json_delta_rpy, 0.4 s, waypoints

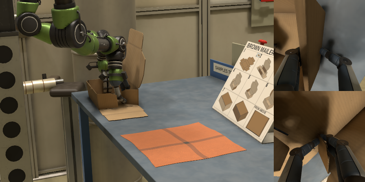R 365 9 26, 32 15 -94, 64 70 33, 0, tips 0 -7 144, 12 8 146, -12 7 147. L 350 217 22, -3 -32 -95, 10 94 -32, 7, tips 0 8 140, 12 -17 146, -12 -16 146. Base. Camera -243 -1759 536, 34 91 -25, 93 -36 -4

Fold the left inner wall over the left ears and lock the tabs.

{"right": {"position": {"x": 0.2, "y": -0.4, "z": -0.6}, "rotation": {"roll": 0.0, "pitch": -0.1, "yaw": -0.1}, "thumb": {"thumb_x": 0.0, "thumb_y": 9.0, "thumb_z": -3.0}, "index": {"index_x": 0.0, "index_y": -12.8, "index_z": -6.1}, "middle": {"middle_x": 0.0, "middle_y": -19.9, "middle_z": -11.1}}, "left": {"position": {"x": 0.5, "y": -0.6, "z": 0.0}, "rotation": {"roll": 7.2, "pitch": -0.7, "yaw": 0.0}, "grip": 0.00, "thumb": {"thumb_x": 0.0, "thumb_y": -13.8, "thumb_z": -6.2}, "index": {"index_x": 0.0, "index_y": 17.4, "index_z": -7.3}, "middle": {"middle_x": 0.0, "middle_y": 18.3, "middle_z": -8.2}}}
